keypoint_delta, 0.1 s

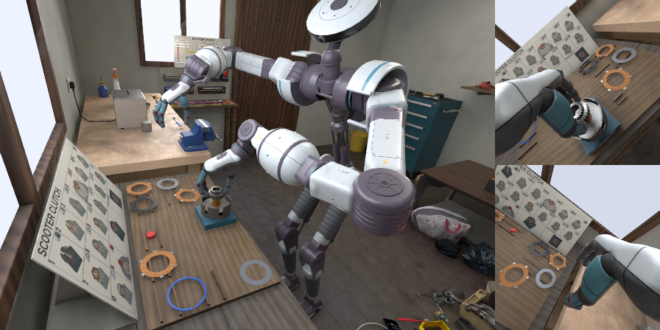R -290 361 1119, 0 100 -1, -85 0 -53, 86, tips 22 5 153, 30 111 155, 6 112 154. L -74 516 835, 0 100 -1, 98 0 20, 51, tips 22 -22 153, 30 -93 155, 6 -93 154. Base. Camera 647, 3 44 90, 100 -8 0

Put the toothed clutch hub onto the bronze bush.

R500500500504500503497500498t500500500i500500500m500500500 L500502500485500497515500503t502477496i500515497m500508498 B500500500
